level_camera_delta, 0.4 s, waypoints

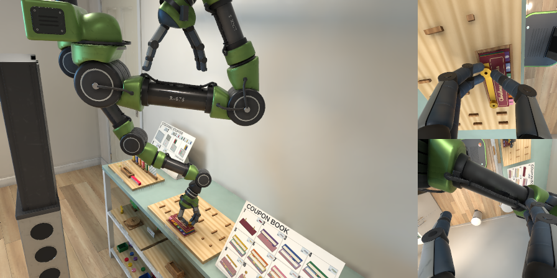R -77 79 715, 0 100 0, 86 0 51, 126, tips 0 -75 146, 12 74 147, -12 74 147. L -39 843 1101, 6 100 2, -92 6 -39, 10, tips 0 14 145, 12 -14 146, -12 -12 146. Base. Camera 1707, 2 35 93, 100 -6 0

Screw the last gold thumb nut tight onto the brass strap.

R500500500 L501500504501620501490t500492497i500508497m500505498 B500500500
